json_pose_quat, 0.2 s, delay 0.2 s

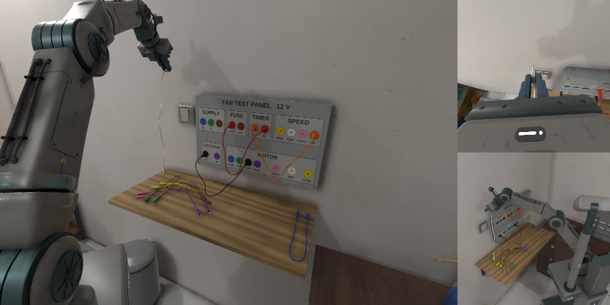R 395 634 517, 48 57 -67, 76 -65 -1, 10. Base. Camera 212 -313 487, 42 84 -34, 90 -44 2
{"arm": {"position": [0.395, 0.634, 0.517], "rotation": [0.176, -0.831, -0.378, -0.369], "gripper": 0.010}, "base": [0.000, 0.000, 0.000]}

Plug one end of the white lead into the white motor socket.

{"arm": {"position": [0.397, 0.631, 0.517], "gripper": 0.000}}
